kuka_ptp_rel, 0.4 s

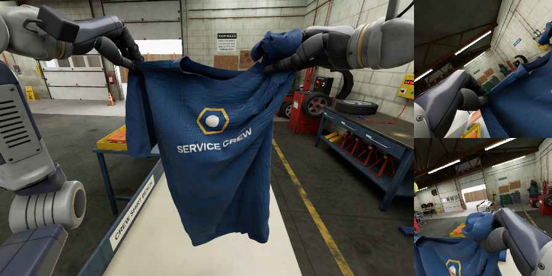R joints 33 102 -26 85 71 -75 66, 528 -81 731, 35 80 -48, 90 -13 43, 1, tips 15 37 124, 21 52 126, 2 53 126, -13 47 122, -28 88 110. L joints 23 98 -3 89 44 -95 7, 527 201 732, 72 -26 -64, -60 22 -77, 0, tips 15 -43 124, 21 -52 126, 3 -49 126, -12 -47 122, -28 -49 110. Torso joints 641. Base. Head 6 23. Camera 127 9 738, 92 9 -39, 10 -100 0

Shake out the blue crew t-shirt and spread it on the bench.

R: GRIP(0.0)
